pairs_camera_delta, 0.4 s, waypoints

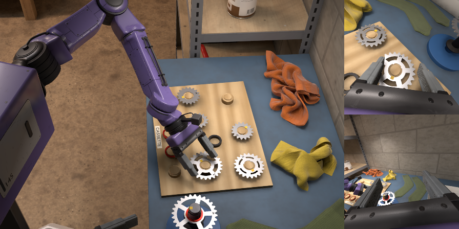R -57 246 911, 89 -30 34, 46 61 -64, 94. L 90 142 1392, 56 81 16, -68 56 -47, 78. Base. Camera 1210, 0 -65 -76

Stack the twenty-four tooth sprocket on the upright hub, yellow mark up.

R: position x=+0 y=+0 z=+0 | L: position x=+0 y=+7 z=+8 rotation rx=-0.1 ry=+0.0 rz=+0.0 | base forward=+0 left=+0 turn_left=+0.0
